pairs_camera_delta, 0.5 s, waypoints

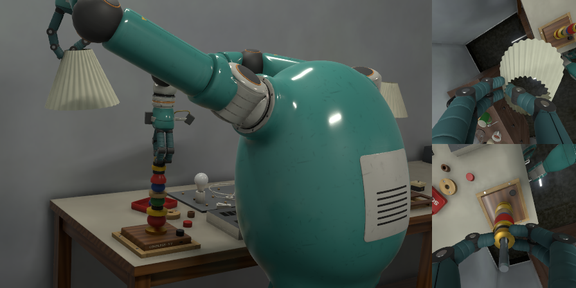R -146 48 1661, -7 98 19, 30 21 -93, 19, tips 0 -20 129, 12 15 130, -12 18 130. L -342 -206 1433, -28 95 16, 96 26 14, 0, tips 0 8 145, 12 -7 147, -12 -6 147. Base. Camera 601, 7 -98 -19

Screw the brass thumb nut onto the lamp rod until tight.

R: position x=+1 y=+1 z=-3 rotation rx=-3.9 ry=+56.1 rz=+11.4 grip=-15 thumb thumb_x=+0 thumb_y=+15 thumb_z=-9 index index_x=+0 index_y=-12 index_z=-7 middle middle_x=+0 middle_y=-15 middle_z=-7 | L: position x=+0 y=-1 z=-1 rotation rx=+0.1 ry=+0.0 rz=+0.0 thumb thumb_x=+0 thumb_y=-7 thumb_z=-3 index index_x=+0 index_y=+5 index_z=-2 middle middle_x=+0 middle_y=+7 middle_z=-3 | base forward=+0 left=+0 turn_left=+0.0
